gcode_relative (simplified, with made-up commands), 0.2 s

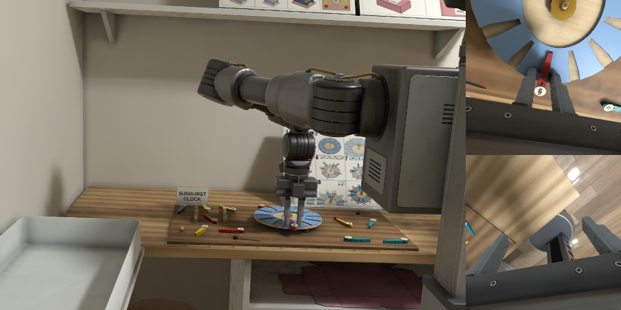R 403 -284 258, 0 0 -100, -50 -87 0, 110. L 425 261 47, 0 0 -100, 1 -100 0, 23. Camera -963 526 488, 98 -7 -19, -6 -100 5

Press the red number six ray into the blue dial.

T2 G91 G1 X3.7 Y0.4 Z13.5 A0.0 B0.0 C0.5 S22.5
